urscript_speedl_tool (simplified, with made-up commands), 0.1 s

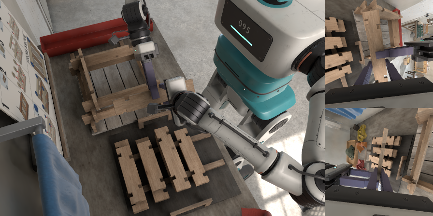R -21 689 498, 24 71 -67, -24 71 67, 12. L 14 688 499, -24 70 67, -23 -71 66, 49. Base. Camera 1709, 1 84 54, 100 -1 0

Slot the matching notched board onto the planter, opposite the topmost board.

right: speedl(in_tool([0.000, 0.000, 0.000, 0.00, 0.00, 0.00]), a=5)
right: rq_move(254)
left: speedl(in_tool([0.001, -0.003, 0.001, 0.00, 0.00, 0.00]), a=5)
left: rq_move(111)
set_base([0.000, 0.000, 0.00])
